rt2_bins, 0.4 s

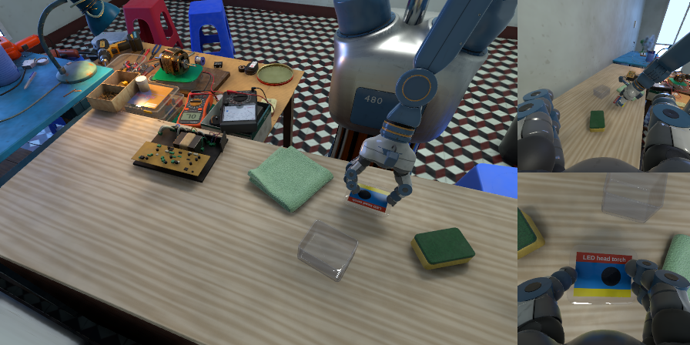R 481 14 66, 50 -8 -86, -4 -100 7, 63, tips 0 -44 116, 15 34 117, -15 48 118. L 436 336 281, 47 -88 -8, -87 -48 11, 115, tips 0 72 116, 15 -71 117, -15 -71 117. Camera 947 -23 598, -59 -30 -75, -40 92 -5

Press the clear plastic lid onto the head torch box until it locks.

0 171 112 155 128 128 112 148 128 128 128 128 128 128 128 128 128 128 128 128 128 128 128 0 128 128 128 128 128 128 128 128 128
